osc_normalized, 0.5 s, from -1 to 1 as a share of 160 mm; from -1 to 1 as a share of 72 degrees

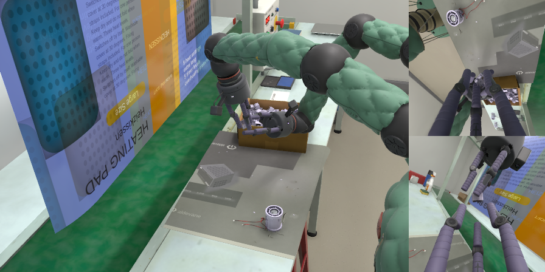R 569 -193 244, 49 81 31, 28 -49 83, 42. L 574 -150 283, -24 -14 -96, 94 19 -27, 25. Camera 259 896 937, 33 -78 -54, -93 -36 -5

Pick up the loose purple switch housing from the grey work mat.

[0.069, 0.113, 0.063, 0.008, -0.008, 0.000, 0.17, 0.000, 0.000, 0.000, 0.000, 0.000, 0.000, 1.00]
